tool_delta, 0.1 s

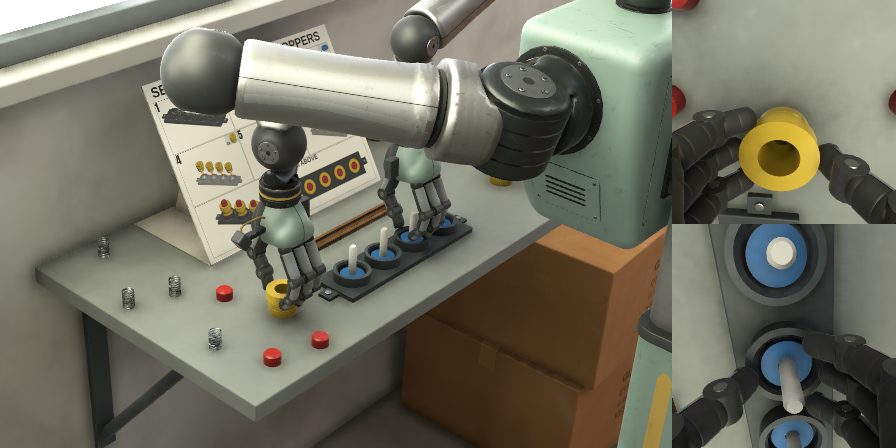R 150 896 1598, 6 100 -5, 74 -8 -67, 39, tips 0 -26 144, 23 21 145, 0 31 147, -23 21 145. L -52 897 1396, 3 100 -2, -74 3 68, 45, tips 0 29 144, 23 -26 146, 0 -33 147, -23 -26 146. Base. Camera 942, 1 49 87, 100 -3 0

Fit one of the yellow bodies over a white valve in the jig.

R502501493500500500504t500496500i500506501m500502500r500506501 L491498467500500500485t500491498i500503500m500513498r500503500 B500500500
